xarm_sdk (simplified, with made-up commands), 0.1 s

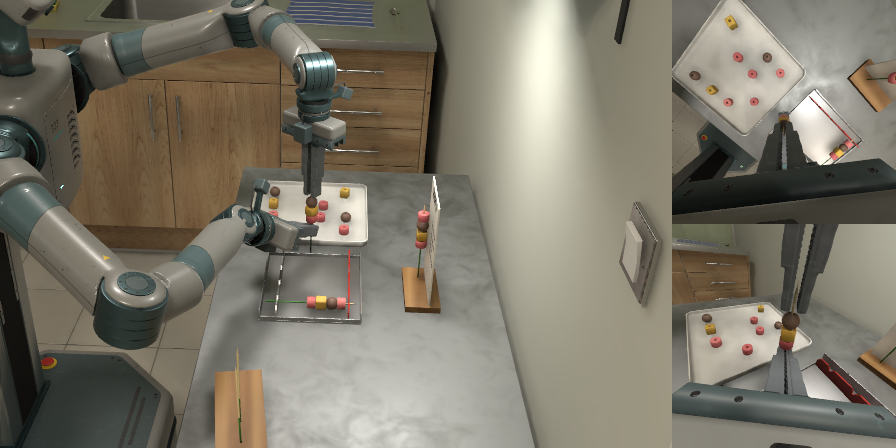R 638 -29 61, 54 72 -43, 80 -60 0, 2. L 640 -27 158, 0 0 -100, 80 -60 0, 8. Base. Camera 695 -1573 1005, 0 86 -51, 100 2 3
right.set_servo_cartesian([637.8, -28.9, 61.2, -179.7, -64.2, 52.9])
right.set_gripper_position(11)
left.set_servo_cartesian([640.2, -26.5, 158.3, -179.9, 0.1, 53.0])
left.set_gripper_position(52)
base.move(0.0, 0.0, 0.0)

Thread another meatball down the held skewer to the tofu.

right.set_servo_cartesian([637.8, -29.1, 58.2, -179.9, -63.9, 52.9])
right.set_gripper_position(0)
left.set_servo_cartesian([639.7, -26.6, 159.9, -180.0, 0.2, 53.0])
left.set_gripper_position(59)
base.move(0.0, 0.1, 0.0)
